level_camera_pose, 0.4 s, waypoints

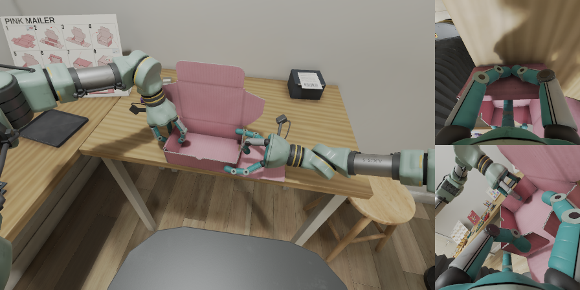R 45 446 403, -96 3 29, 8 98 16, 98, tips 0 28 100, 65 31 145, -63 35 146. L -145 503 473, 16 99 -4, -23 8 97, 15, tips 0 17 145, 5 2 145, -22 -10 147. Base. Head 8 48. Camera 1338, 0 75 67, 100 0 0
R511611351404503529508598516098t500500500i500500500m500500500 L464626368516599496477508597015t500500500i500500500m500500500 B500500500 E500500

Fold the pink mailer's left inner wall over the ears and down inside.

R512613351405504530508599512099t500500499i503516497m508497502 L464626368515599496477508597021t500506501i510490502m503499499 E504499
